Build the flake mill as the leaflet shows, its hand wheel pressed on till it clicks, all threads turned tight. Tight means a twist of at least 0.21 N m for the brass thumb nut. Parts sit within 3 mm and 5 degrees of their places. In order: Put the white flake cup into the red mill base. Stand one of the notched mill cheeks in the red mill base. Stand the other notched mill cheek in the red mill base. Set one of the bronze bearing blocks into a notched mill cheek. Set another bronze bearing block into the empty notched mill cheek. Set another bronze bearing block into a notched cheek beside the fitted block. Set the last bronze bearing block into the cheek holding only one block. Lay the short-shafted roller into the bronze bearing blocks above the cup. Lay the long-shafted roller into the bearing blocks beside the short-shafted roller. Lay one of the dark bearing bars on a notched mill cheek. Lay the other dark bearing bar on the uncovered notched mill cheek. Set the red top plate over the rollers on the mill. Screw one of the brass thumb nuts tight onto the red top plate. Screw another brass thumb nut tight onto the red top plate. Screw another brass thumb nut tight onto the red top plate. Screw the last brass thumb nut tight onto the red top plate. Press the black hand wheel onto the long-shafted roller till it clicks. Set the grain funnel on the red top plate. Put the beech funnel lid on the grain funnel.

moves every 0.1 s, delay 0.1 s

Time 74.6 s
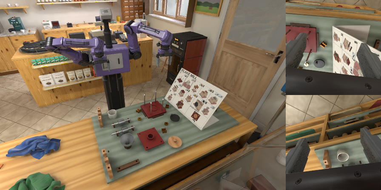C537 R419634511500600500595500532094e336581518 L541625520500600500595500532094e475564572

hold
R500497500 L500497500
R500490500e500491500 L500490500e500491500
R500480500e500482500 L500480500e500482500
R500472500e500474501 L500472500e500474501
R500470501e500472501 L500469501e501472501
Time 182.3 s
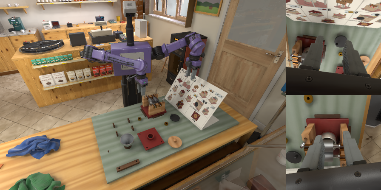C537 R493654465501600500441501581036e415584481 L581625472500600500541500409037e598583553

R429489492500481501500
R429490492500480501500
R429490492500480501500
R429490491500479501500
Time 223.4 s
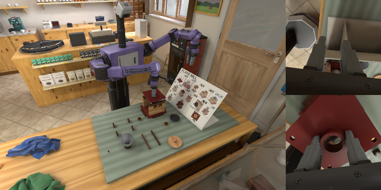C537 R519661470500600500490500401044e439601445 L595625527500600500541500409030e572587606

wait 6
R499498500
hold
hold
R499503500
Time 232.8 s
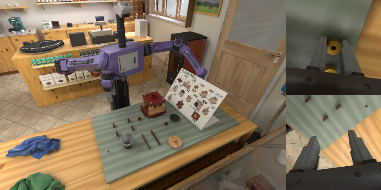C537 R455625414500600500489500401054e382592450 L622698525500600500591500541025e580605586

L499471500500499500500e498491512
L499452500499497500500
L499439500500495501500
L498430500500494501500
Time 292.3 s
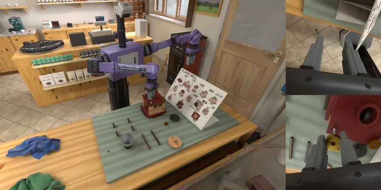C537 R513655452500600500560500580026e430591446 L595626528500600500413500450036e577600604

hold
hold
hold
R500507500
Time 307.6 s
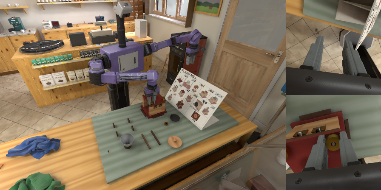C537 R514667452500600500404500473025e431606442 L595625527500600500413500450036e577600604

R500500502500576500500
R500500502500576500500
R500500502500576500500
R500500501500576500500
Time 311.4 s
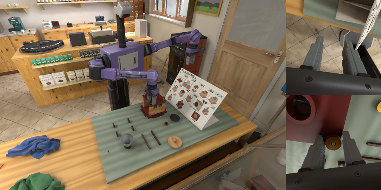C537 R514666452500600500577500437034e431600443 L595625527500600500413500450036e577600604

R500500500500475500466
R500500500500514500500
R500500500500546500500
R500500500501567500500
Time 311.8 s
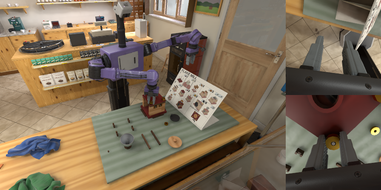C537 R514666452500600499596500472025e431599444 L594625527500600500413500450036e577600604

R500500500500576500500
R500500500500578500500
R500500500500579500500
R500500500500579499500
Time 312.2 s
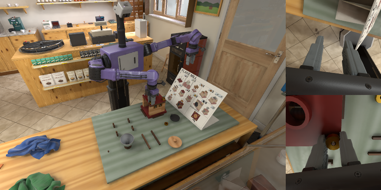C537 R514666452500600500547500412025e431600443 L594625527500600500413500450036e577600604

R500500501500579499500e499512497
R500500501500579499500
R500500501500579499500
R500500501500579499500
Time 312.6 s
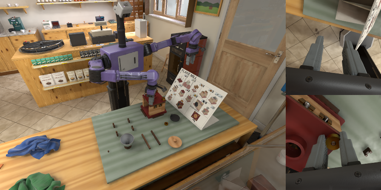C537 R514666452500600500461500408025e431603442 L595625527500600500413500450036e577600604

R500500501500579499500
R500500501500579500500
R500500501500575500500
R500500501500554499500
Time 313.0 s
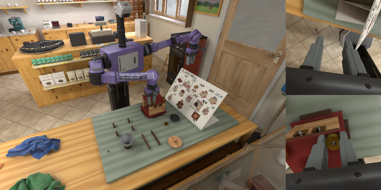C537 R514666452500600500404500473025e431606442 L594625527500600500413500450036e577600604

R500500501500531499500
hold
hold
hold
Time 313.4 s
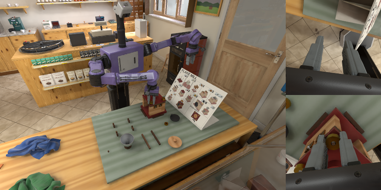C537 R514667452500600500402500519025e431608441 L594625527500600500413500450036e577600604

hold
R500500501500501500511
hold
hold
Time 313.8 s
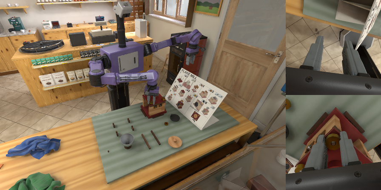C537 R514667452500600500402500519036e431608441 L594625527500600500413500450036e577600604

hold
R500493499501499500500
R499480497500497500500
R496473486500489500500
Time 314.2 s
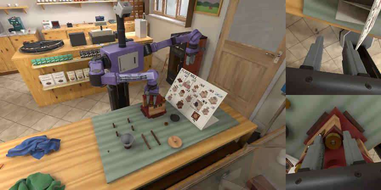C537 R514666452500600500402500519036e431608441 L594625527500600500413500450036e577600604

R491476468500476500500
R486489452500466500506
R484501443500459500500
R484511442500457500500
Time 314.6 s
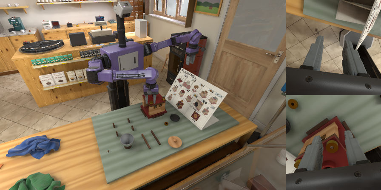C537 R511659442500600500400500493042e428604441 L595625528500600500413500450036e577600604

R485517445500456500500
R486522449500456500500
R486528452499456500500
R487536456499456500500
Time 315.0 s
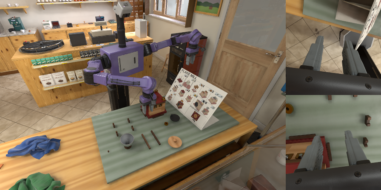C537 R506665424500600501415500447042e424604441 L594625527500600500413500450036e577600604

R489545461499456500500
R491548470500460500500
R494547481500466500500
R497536490499477500500
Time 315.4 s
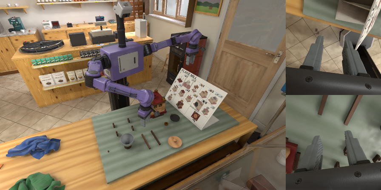C537 R503677413500600500445500416042e424609440 L594625527500600500413500450036e577600604

R499521496499487499500
hold
R500502500
R500500500500500500500
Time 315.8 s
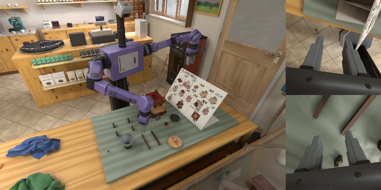C537 R502686410500600500464500407042e425613440 L595625527500600500413500450036e577600604

R500500500
hold
B500500501
B500500510
B500500527
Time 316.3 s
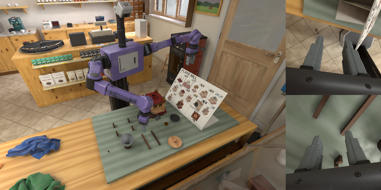C537 R502686410500600500464500407042e425613440 L595625527500600500413500450036e577600604

R501500501 L501500502 B500500547
R503499503 B500500560
B500500566
B500500562
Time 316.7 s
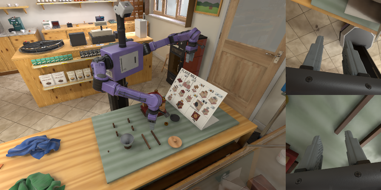C537 R519686417500600500474500403042e439613438 L598625544500600500419500441036e572600618

L499499500 B500500552
B500500535
L498499497 B500500516
R498501497
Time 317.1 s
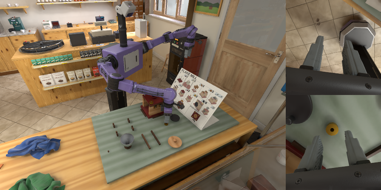C537 R541686430500600500489500401042e459613438 L599625568500600500429500429036e562600637

hold
L500500498
hold
hold
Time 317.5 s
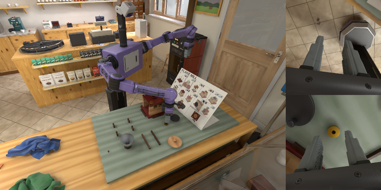C537 R541686430500600500490500401042e459613438 L599625567500600500430500429036e562600637

hold
hold
hold
R499512499
R498524500
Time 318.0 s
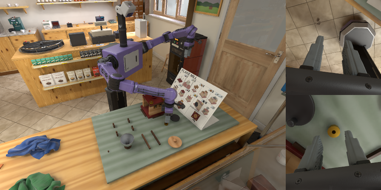C537 R541686430500600500490500401042e459613438 L599625567500600500430500429036e562600637

R498533500
R499533500
R499524500
R499515500
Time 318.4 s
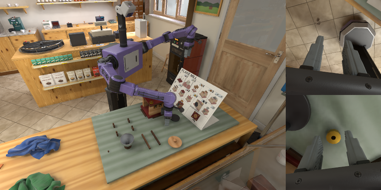C537 R540695430500600500490500401042e460618438 L599625567500600500430500429036e562600637

hold
R500502500500500500460
R500500500500500500460
R500500500500500500473
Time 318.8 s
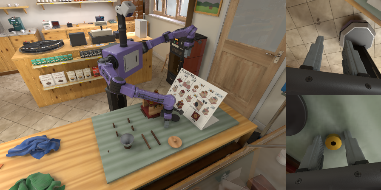C537 R540698430500600500490500401027e460619438 L599625567500600500430500429036e562600637

hold
R500498500
R500487500500497500500
R499472500500493500500
R498454502500485500500
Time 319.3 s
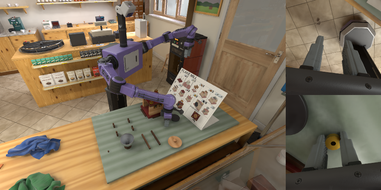C537 R540697430500600500491500400026e460619438 L599626567500600500430500429036e562600637

R495441505500478500500
R491434511500471500500
R487433517500467500500
R481437525500464501500
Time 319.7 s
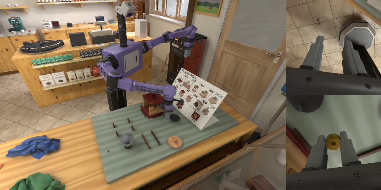C537 R539678432501600499516499401026e457610437 L599625567500600500430500429036e562600637

R475444531500462501500
R468454539501461501500
R462464545501460501500
R458474550501460501500
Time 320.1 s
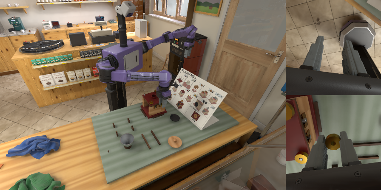C537 R531660442501600499556499417026e448599436 L599626567500600500430500429036e562600637

R456483553500461501500
R455489555500463501500e472497496
R455493556500464501500e475499497
R456494555501467501500
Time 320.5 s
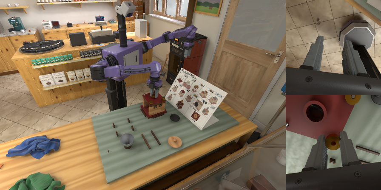C537 R517654459501600499585499448026e437595435 L599625567500600500430500429036e562600637

R459496551501471501500
R467502540501480501500
R477508527501488501500
R488508515
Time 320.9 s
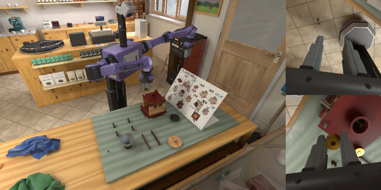C537 R504654475500600500597500476026e431595434 L599625567500600500430500429036e562600637

hold
hold
hold
hold
R500507500
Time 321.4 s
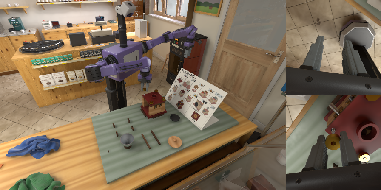C537 R502655477500600500598500479026e431595434 L599625567500600500430500429036e562600637

R500514500
R499520499
R499520499
R499517499499500499500
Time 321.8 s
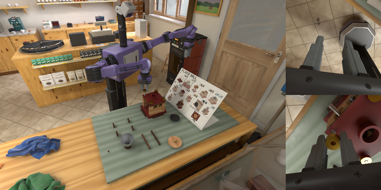C537 R502659477500600500598501479026e431597434 L599625567500600500430500429036e562600637

R500513500
hold
R500503500500500500500
hold
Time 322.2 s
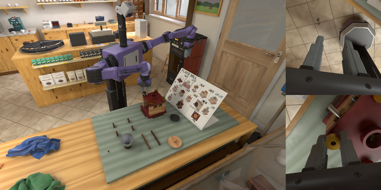C537 R502664477500600500598500479026e431598433 L599625567500600500430500429036e562600637

hold
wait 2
R500503500
R500507500
R500508500
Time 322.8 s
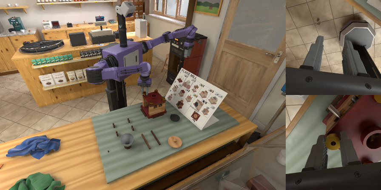C537 R502664477500600500598500479026e431599433 L599625567500600500430500429036e562600637

R500505500500504500500
R500502500500523500500
R500502500500546500500
R500502500500563500500
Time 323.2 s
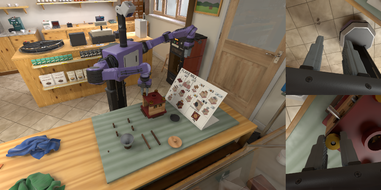C537 R502666477500600500596500473026e432599433 L599625567500600500430500429036e562600637

R500502500500571500500
R500502500500574500500e500511497
R500502500500575500500
R500502500500575500500
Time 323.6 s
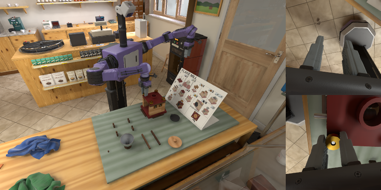C537 R502666477500600500553500415025e432601433 L599625567500600500430500429036e562600637

R500502500500575500500
R500502500500575500500
R500502500500574500500
R500502499500574500500
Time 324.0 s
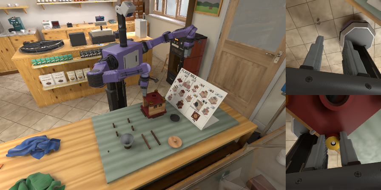C537 R502666477500600500472500404025e432604432 L599625567500600500430500429036e562600637

R500502499500574500500
R500502499500575500500e500513498
R500502499500575500500
R500502499500575500500
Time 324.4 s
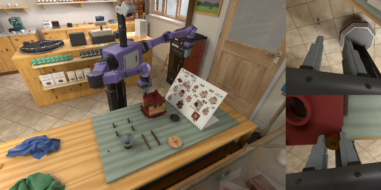C537 R502666477500600500410500456025e432606432 L599625568500600500430500429036e562600637

R500502499500575500500
R500502499500575500500
R500502499500575500500
R499502499500575500500
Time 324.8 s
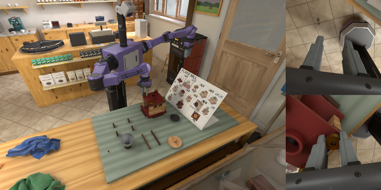C537 R502666477500600500407500537025e432610431 L599625568500600500430500429036e562600637

R499502499500571500500
R499502499500552500500
R499502499500525500510
R499502499500488500509
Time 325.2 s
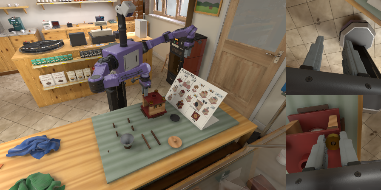C537 R502666477500600500460500592025e432612431 L599626568500600500430500429036e562600637

R500501499500457500500
R500499500500436500500e499493500
R500499501500428500500
R500499501500426500500
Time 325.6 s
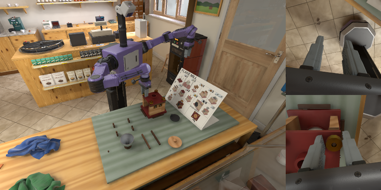C537 R502667477500600500435500576034e432611431 L599625567500600500430500429036e562600637

R500500500500426500500
R500500500500425500500
R500500500500425500500
R500500500500425500500e500493501
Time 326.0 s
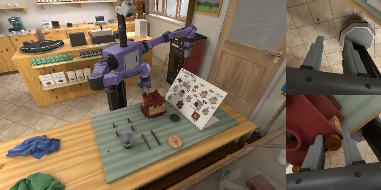C537 R502666477500600500400500502034e432608431 L599625567500600500430500429036e562600637

R500500500500425500500
R500499500500425500500
R499499500500426500500
R500499500500426500500
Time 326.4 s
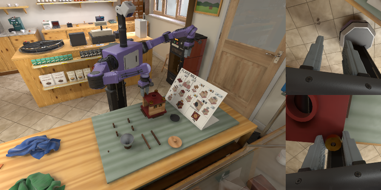C537 R502666477500600500432500426034e432606432 L599625567500600500430500429036e562600637

R500500500500426500500
R500500500500425500500
R500500500500425500500e500495501
R499500500500425500500
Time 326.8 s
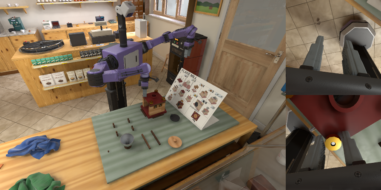C537 R502666477500600500510500400034e432602432 L599625567500600500430500429036e562600637

R500500500500425500500
R500500500500425500500
R500500500500425500500
R500499500500426500500
